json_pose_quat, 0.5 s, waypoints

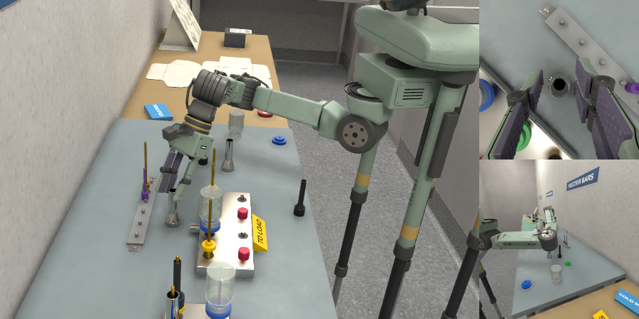R 746 116 97, 37 22 -90, 52 -85 0, 35. Base. Camera 883 1099 715, -25 -85 -47, -97 24 7
{"arm": {"position": [0.746, 0.116, 0.097], "rotation": [0.060, -0.939, -0.263, -0.214], "gripper": 0.035}, "base": [0.000, 0.000, 0.000]}

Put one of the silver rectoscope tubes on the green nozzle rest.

{"arm": {"position": [0.746, 0.116, 0.061], "rotation": [0.060, -0.939, -0.261, -0.214]}}
